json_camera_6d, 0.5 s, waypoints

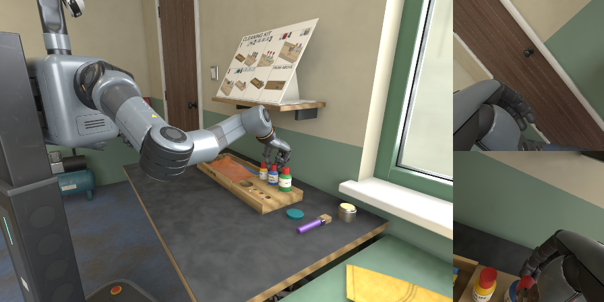R 173 50 889, -6 87 49, 94 -11 31, 13, tips 17 30 124, 25 60 125, 6 60 124, -14 42 56. L -490 -43 1276, 13 68 72, -20 73 -66, 25, tips 17 -26 123, 25 -67 124, 6 -67 124, -14 -67 121. Camera 417, -1 -96 -29
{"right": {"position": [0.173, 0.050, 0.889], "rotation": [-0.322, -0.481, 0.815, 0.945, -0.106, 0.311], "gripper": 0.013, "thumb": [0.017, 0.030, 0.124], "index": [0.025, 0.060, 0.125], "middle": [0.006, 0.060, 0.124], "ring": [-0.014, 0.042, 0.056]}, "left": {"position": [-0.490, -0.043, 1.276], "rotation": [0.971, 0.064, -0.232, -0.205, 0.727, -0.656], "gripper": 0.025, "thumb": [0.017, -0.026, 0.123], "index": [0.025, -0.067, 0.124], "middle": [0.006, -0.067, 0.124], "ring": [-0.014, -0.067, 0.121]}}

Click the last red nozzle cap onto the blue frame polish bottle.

{"right": {"position": [0.173, 0.055, 0.890], "rotation": [-0.321, -0.480, 0.816, 0.945, -0.104, 0.311], "gripper": 0.000, "thumb": [0.021, 0.062, 0.110], "index": [0.023, 0.041, 0.117], "middle": [0.006, 0.046, 0.117], "ring": [-0.013, 0.042, 0.057]}, "left": {"position": [-0.490, -0.043, 1.276], "rotation": [0.970, 0.063, -0.233, -0.205, 0.727, -0.656], "gripper": 0.025, "thumb": [0.017, -0.026, 0.124], "index": [0.026, -0.068, 0.125], "middle": [0.006, -0.068, 0.124], "ring": [-0.014, -0.068, 0.121]}}
